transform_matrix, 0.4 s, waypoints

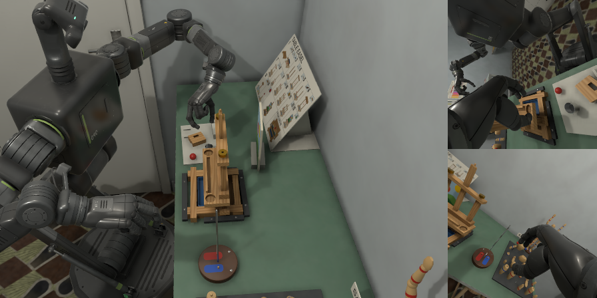R 371 -313 311, 38 18 -91, 82 38 42, 46, tips 15 16 124, 24 77 125, 6 77 125, -10 40 66, -21 39 59. L 340 199 181, 28 -32 -90, 71 71 -3, 42, tips 15 -18 124, 23 -75 125, 6 -76 125, -10 -40 66, -21 -39 60. Base. Camera 680 -717 1021, -20 68 -71, 96 28 0
right matrix: -0.423 0.820 0.385 0.371 0.906 0.384 0.177 -0.313 -0.003 0.423 -0.906 0.311; gripper: 0.046; thumb: 0.015 0.016 0.124; index: 0.024 0.077 0.125; middle: 0.006 0.077 0.125; ring: -0.010 0.040 0.066; little: -0.021 0.039 0.059
left matrix: -0.647 0.707 0.284 0.340 0.632 0.706 -0.318 0.199 -0.426 -0.026 -0.904 0.181; gripper: 0.042; thumb: 0.015 -0.018 0.124; index: 0.023 -0.075 0.125; middle: 0.006 -0.076 0.125; ring: -0.010 -0.040 0.066; little: -0.021 -0.039 0.060
base: 0.000 0.000 0.000

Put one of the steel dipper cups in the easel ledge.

right matrix: -0.423 0.821 0.384 0.371 0.906 0.384 0.177 -0.313 -0.002 0.423 -0.906 0.311
left matrix: -0.589 0.742 0.320 0.338 0.650 0.670 -0.358 0.236 -0.480 -0.003 -0.877 0.060
